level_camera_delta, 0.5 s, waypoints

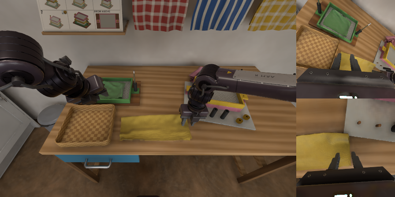R 195 552 346, -3 100 0, 100 3 1, 36. L -180 359 348, 15 82 55, 91 -33 25, 27. Base. Head 0 47. Camera 594, 0 73 68, 100 0 0

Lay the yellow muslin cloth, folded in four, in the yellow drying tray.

R501529497500499500500 L500500500
